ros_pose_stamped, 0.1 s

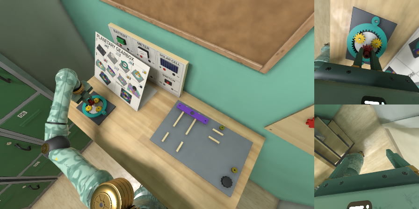R 505 -404 187, 0 0 -100, 0 -100 0, 110. L 84 751 90, 0 -1 -100, 85 52 -1, 21. Camera 275 229 776, 18 41 -89, 88 -46 -4
right_pose: {position: {x: 0.5047, y: -0.4035, z: 0.1871}, orientation: {x: 1.000, y: 0.000, z: 0.000, w: 0.001}}
right_gripper: {position: 0.1100}
left_pose: {position: {x: 0.0840, y: 0.7505, z: 0.0904}, orientation: {x: 0.488, y: 0.873, z: -0.005, w: 0.000}}
left_gripper: {position: 0.0206}

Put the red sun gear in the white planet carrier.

right_pose: {position: {x: 0.5048, y: -0.4037, z: 0.1869}, orientation: {x: 1.000, y: 0.000, z: 0.000, w: 0.001}}
left_pose: {position: {x: 0.0843, y: 0.7506, z: 0.0851}, orientation: {x: 0.488, y: 0.873, z: -0.005, w: 0.001}}
left_gripper: {position: 0.0077}
